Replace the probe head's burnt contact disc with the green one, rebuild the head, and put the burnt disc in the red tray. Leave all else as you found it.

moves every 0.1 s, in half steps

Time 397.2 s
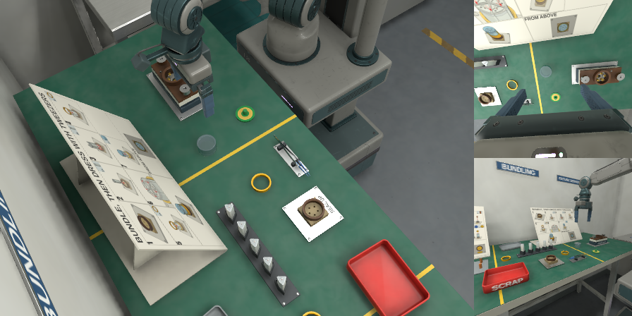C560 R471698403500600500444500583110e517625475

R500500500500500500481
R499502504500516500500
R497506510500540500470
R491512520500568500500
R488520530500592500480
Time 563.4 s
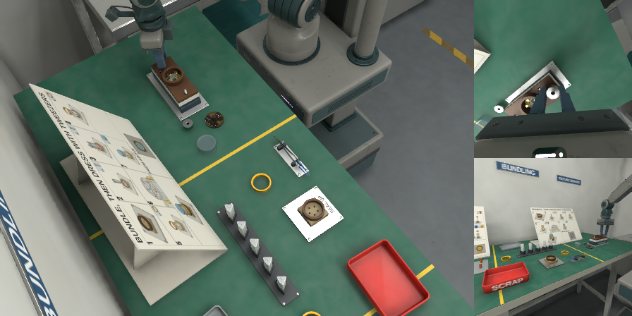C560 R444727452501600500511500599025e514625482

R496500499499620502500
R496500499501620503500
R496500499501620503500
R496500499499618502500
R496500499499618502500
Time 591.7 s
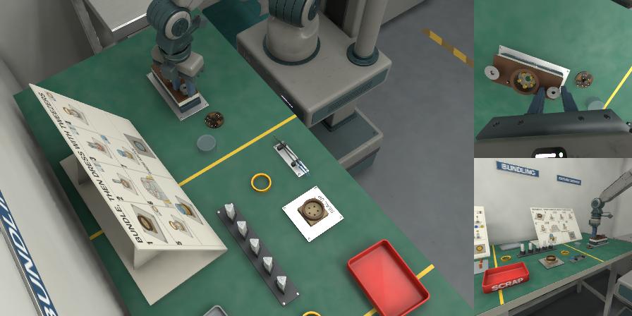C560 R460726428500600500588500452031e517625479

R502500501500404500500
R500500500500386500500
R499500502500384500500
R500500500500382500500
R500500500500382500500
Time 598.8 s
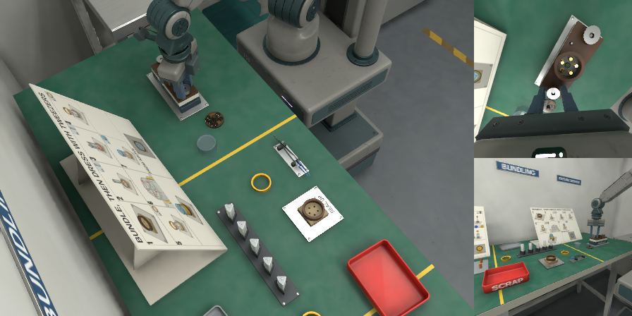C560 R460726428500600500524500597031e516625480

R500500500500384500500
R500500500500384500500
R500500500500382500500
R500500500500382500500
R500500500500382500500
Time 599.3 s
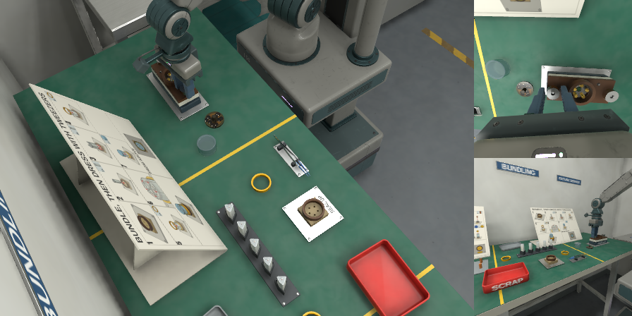C560 R460726428500600499425501566031e516625480

R500500500499382502500
R500500500499384502500
R499500502502384501500
R500500500502382501500
R500500500500382500500
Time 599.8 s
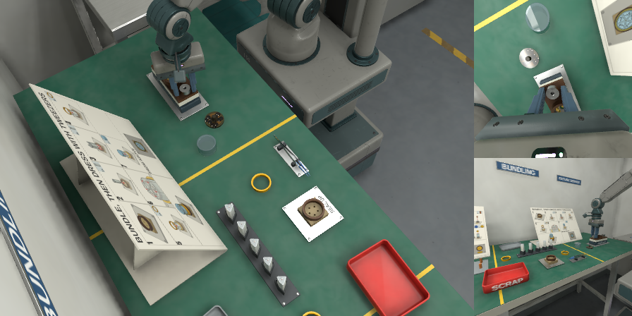C560 R460727428500600500407500463031e515625480

R500500500500384500500
R500500500500384500500
R500500500500382500500
R500500500500382500500
R500500500500384500500
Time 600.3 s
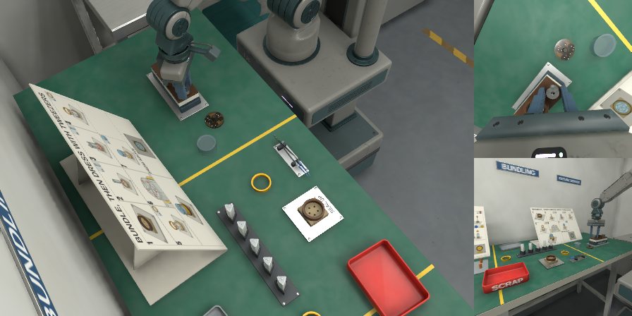C560 R460727428500600500491500400031e515625481

R500500500500390500500
R500500500500428500500
R500500500500470500489
hold
R500498500498512499500
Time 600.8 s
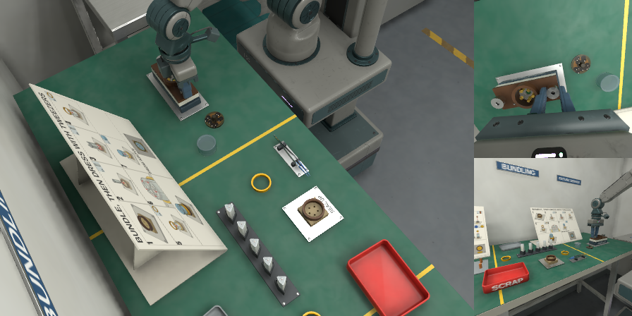C560 R460727428500600500545500411025e515625481

R500498500498556499500
R500500500500596500494
R500500500500614500500
R500500500500618500500
R501500498500618500500
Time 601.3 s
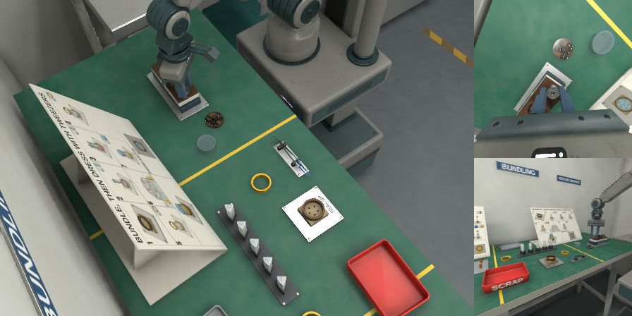C560 R460727428500600500464500407024e515625481

R501500498500618500500
R501500498500618500500
R501500498500618500500
R499500497500618500500
R499500497500618500500
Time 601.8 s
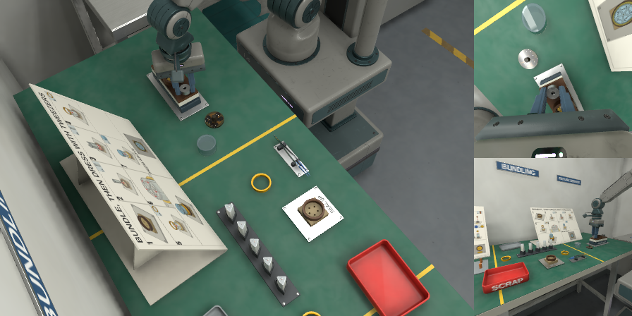C560 R460727428500600500401500490024e516625480

R499500497500618500500
R499500497500618500500
R499500497498620499500
R497500497498618499500
R497500497500618500500
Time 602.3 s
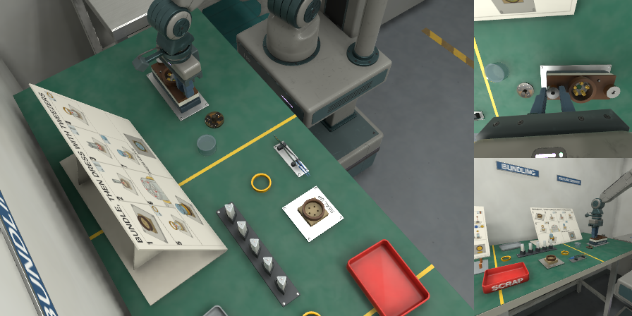C560 R460727428500600500447500585024e516625480

R496500499500618500500
R496500499499618502500
R496500499499618502500
R496500499499618502500
R496500499499618502500
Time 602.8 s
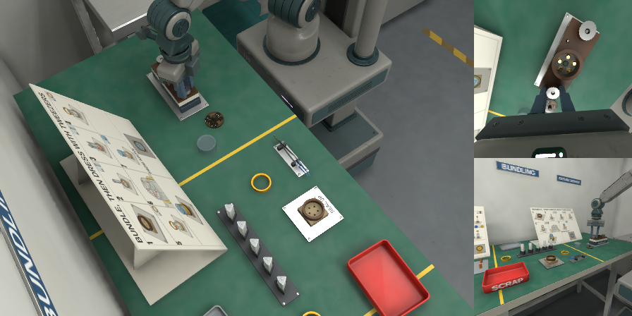C560 R460727428500600500552500586024e516625479

R498500499499618502500
R497500501499618502500
R497500501500618500500
R497500501500620500500
R497500501500620500500
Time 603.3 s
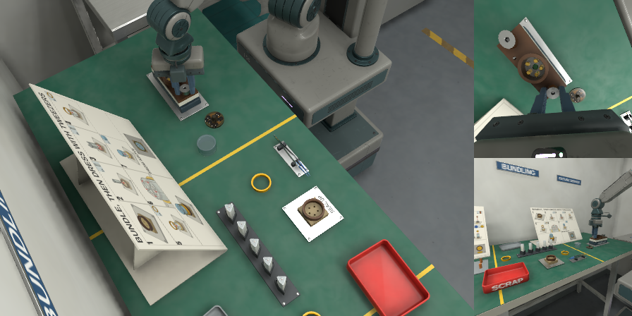C560 R460727428500600500600500492024e516625479

R497500501500610500500
R499500502500568500500
R500500500500524500500
hold
hold
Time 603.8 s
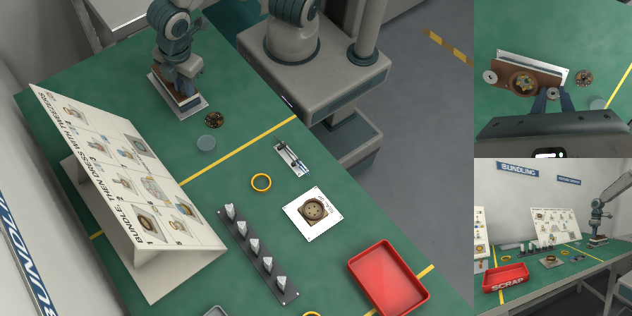C560 R460727428500600500582500443024e516625479

R499500502500496500510
R499500502500486500507
R500500500500448500500
R501500498500406500500
R500500500500388500500
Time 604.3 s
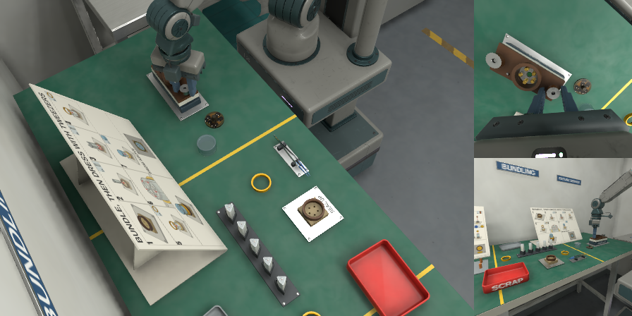C560 R460727428500600500597500477031e516625479

R499498502500386500500
R500498500500386500500
R500500500500384500500
R500500500500384500500
R500500500500386500500
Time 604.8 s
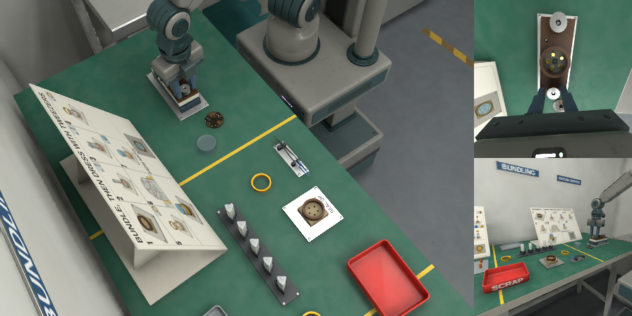C560 R460727428500600500566500575031e516625480

R500500500500386500500
R500500500500384500500
R500500500500384500500
R500500500500386500500
R500500500500386500500
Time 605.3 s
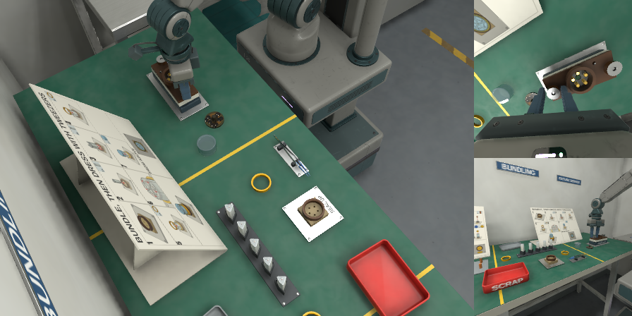C560 R460727428500600500465500594031e516625480

R500500500500386500500
R500500500500384500500e504500495
R499500502500384500500
R500500500500386500500
R499500502500394500500
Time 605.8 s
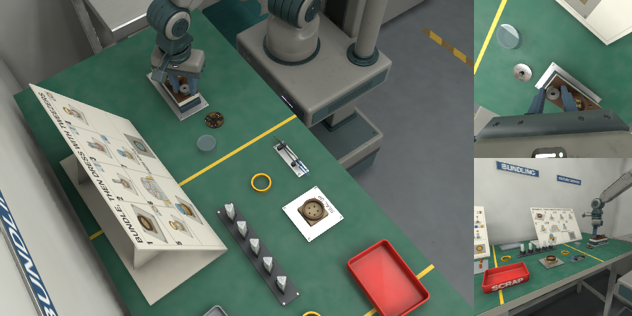C560 R460727428500600500401500514031e516625480

R500500500500428500500
R500500500499470502486
hold
R498500499500512500500
R498500499500554500500
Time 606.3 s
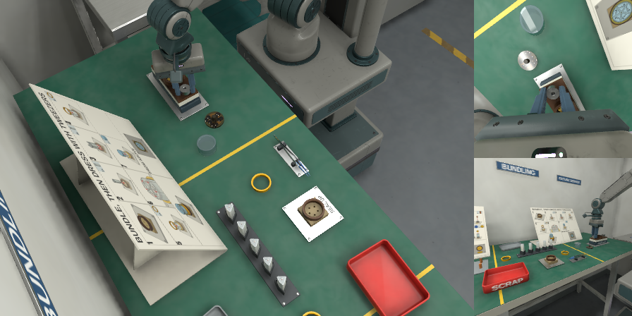C560 R460727428500600499401500484025e516625480

R498500499500594500500
R498500499500612500490
R498500499500616500500
R498500499500618500500
R498500499500616500500
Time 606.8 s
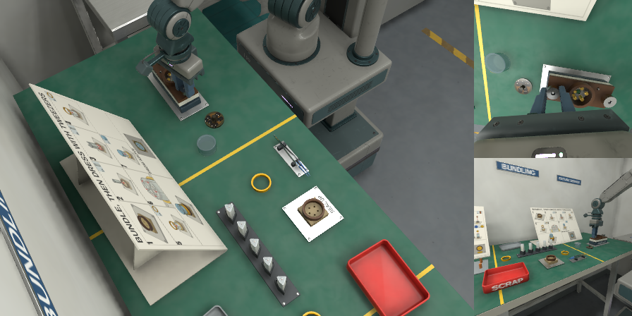C560 R460727428500600500432500574025e516625480

R498500499500616500500
R498500499500616500500
R498500499500616500500
R498500499500612500500
R498500499500588500500
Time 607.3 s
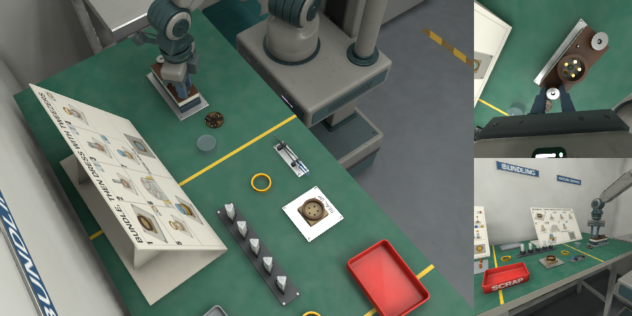C560 R460727428500600500532500595025e516625479

R498500499500562500500
R498500499500550500500
R498500499500548500500
R498500499500548500500
R498500499500546500500
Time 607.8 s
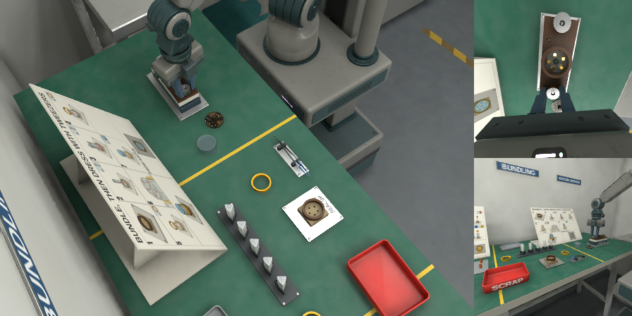C560 R460727428500600500573500568025e517625479

R498500499500536500500
R500500500500494500500
hold
hold
hold
hold
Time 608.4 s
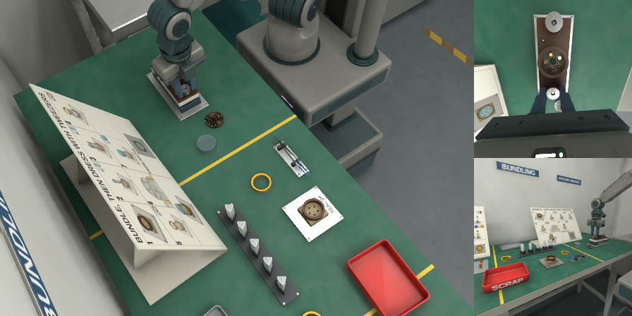C560 R460727428500600500577500564025e517625479

R500500500500500500510
R500500500500500500507
hold
hold
R500498500
R500488500
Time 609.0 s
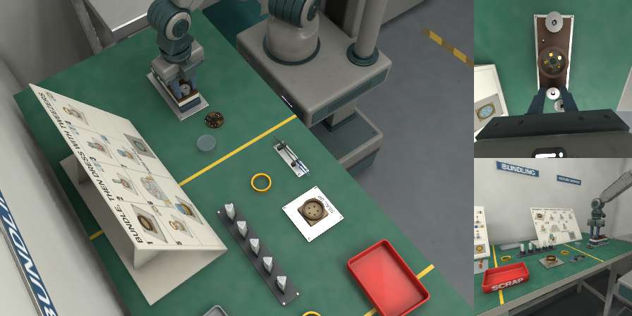C560 R460727428500600500577500564032e517625479

R500476500500496500500
R511474493499472502500
R523480482497442501492
R536490474497414503500
R545496466496396505500
